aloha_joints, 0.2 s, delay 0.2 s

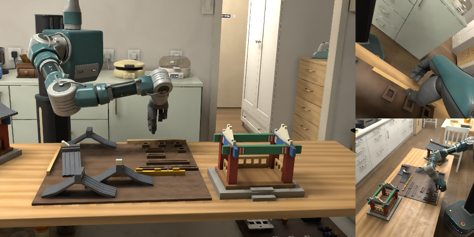R joints 64 27 -62 82 102 -96 -79, 493 -20 67, -1 -1 -100, -66 75 0, 22, tips 16 28 124, 24 66 125, 6 65 125, -10 40 66, -21 39 60. Torso joints 640. Base. Camera 1358 -1157 480, -53 81 -25, 83 56 3
[1.116, 0.472, -1.088, 1.435, 1.772, -1.669, -1.379, 0.23, 0.016, 0.028, 0.124, 0.024, 0.066, 0.125, 0.006, 0.065, 0.125, -0.010, 0.040, 0.066, -0.021, 0.039, 0.060, 0.640, 0.000, 0.000, 0.000]

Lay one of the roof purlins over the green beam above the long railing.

[1.114, 0.469, -1.089, 1.426, 1.768, -1.664, -1.386, 0.23, 0.016, 0.028, 0.124, 0.024, 0.067, 0.125, 0.006, 0.065, 0.125, -0.010, 0.040, 0.066, -0.021, 0.039, 0.060, 0.640, 0.000, 0.000, 0.000]
